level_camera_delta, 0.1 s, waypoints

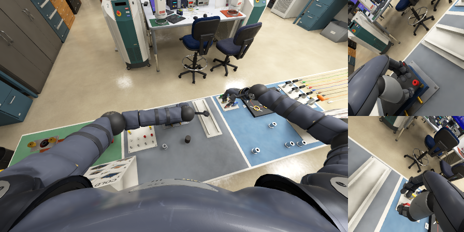R 333 584 459, 0 100 0, -25 0 97, 25, tips 15 27 125, 24 67 126, 6 66 125, -10 40 66, -22 39 60. L 65 640 401, -5 100 5, -1 5 -100, 20, tips 15 -29 125, 24 -64 125, 6 -65 125, -10 -42 58, -22 -40 52. Base. Head 0 59. Camera 735, 0 85 52, 100 0 0

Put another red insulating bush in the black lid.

R499499500500500500501t500500500m500500500r500500500l500500500 L484486492498500500501t500501500i500499500m500500500r500501502l501501504 B500500500 E499498
